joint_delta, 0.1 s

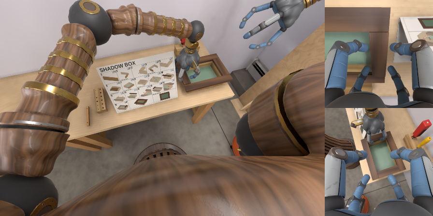R joints 90 72 -61 94 114 -104 74, 535 -571 354, 18 64 -75, 51 -71 -48, 87, tips 0 -53 178, 54 0 179, 0 53 178, -53 0 179. L joints -15 95 -113 72 102 -70 41, 584 -302 107, 0 1 -100, -72 69 0, 83, tips 0 52 178, 51 -1 178, 1 -50 178, -50 1 178. Torso joints 323. Base. Camera 95 -22 745, 41 -11 -91, -26 -97 0

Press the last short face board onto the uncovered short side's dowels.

R500500500499500500499499t500500500i500500500m499500500r500500500 L481496510462506483483504t500501500i503501500m499497500r498499501 B500500500
